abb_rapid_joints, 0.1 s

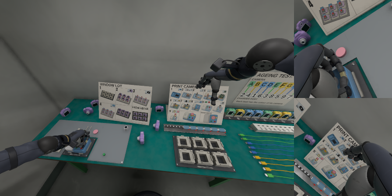R joints -4 119 20 126 94 -58 50, 447 -309 387, 0 0 -100, 100 0 0, 96, tips 15 -12 123, 21 106 124, 4 106 125, -13 107 122, -28 104 102. L joints 68 77 -104 109 43 -23 51, 468 340 40, 0 -12 -99, -98 19 -2, 4, tips 18 -34 105, 18 -59 107, 6 -45 63, -10 -42 56, -22 -42 51. Torso joints 740. Base. Camera 131 -11 657, 76 -8 -65, -11 -99 0
T_ROB_R: MoveAbsJ [-3.7,118.7,19.8,126.0,94.4,-58.1,49.7], vmax, fine, tool0;
T_ROB_R: g_MoveTo 96.0;
T_ROB_R: Set_thumb [14.9,-12.0,123.1];
T_ROB_R: Set_index [21.1,105.6,124.2];
T_ROB_R: Set_middle [3.9,106.3,125.3];
T_ROB_R: Set_ring [-12.6,106.7,121.6];
T_ROB_R: Set_little [-28.2,104.4,102.2];
T_ROB_L: MoveAbsJ [67.6,77.2,-104.2,108.7,43.3,-23.3,51.3], vmax, fine, tool0;
T_ROB_L: g_MoveTo 3.6;
T_ROB_L: Set_thumb [18.2,-33.5,104.8];
T_ROB_L: Set_index [18.5,-58.9,106.9];
T_ROB_L: Set_middle [6.2,-45.3,62.6];
T_ROB_L: Set_ring [-10.5,-42.3,56.0];
T_ROB_L: Set_little [-22.0,-41.8,50.7];
Set_torso [740.4];
Set_base [0.0,0.0,0.0];

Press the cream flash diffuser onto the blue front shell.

T_ROB_R: MoveAbsJ [-4.9,119.6,20.4,125.4,94.8,-57.6,49.7], vmax, fine, tool0;
T_ROB_L: MoveAbsJ [66.1,75.7,-104.5,106.6,42.3,-22.3,52.2], vmax, fine, tool0;
T_ROB_L: g_MoveTo 0.0;
T_ROB_L: Set_thumb [18.3,-42.8,101.4];
T_ROB_L: Set_index [19.6,-47.9,102.5];
T_ROB_L: Set_middle [6.3,-44.5,63.1];
T_ROB_L: Set_ring [-10.2,-42.2,56.2];
T_ROB_L: Set_little [-21.4,-41.4,51.0];
Set_torso [739.6];
